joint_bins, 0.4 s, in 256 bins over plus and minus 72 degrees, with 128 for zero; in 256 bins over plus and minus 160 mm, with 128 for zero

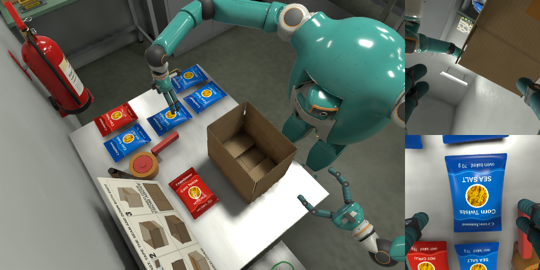R joints 77 77 -59 87 91 -89 -63, 520 -391 123, 0 0 -100, -1 100 0, 106, tips 0 -62 146, 12 61 147, -12 61 147. L joints 51 96 -76 113 16 65 -22, 332 216 179, 2 -100 2, 90 1 -44, 106, tips 0 62 145, 12 -61 147, -12 -61 147. Torso joints 454. Base. Camera 761 280 987, -26 -45 -86, -82 57 -4

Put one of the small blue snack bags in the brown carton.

123 122 126 123 123 134 127 250 128 120 128 128 136 128 128 135 128 128 128 128 128 128 128 128 216 128 128 128 128 128 128 128 128 128 128 128 128 128
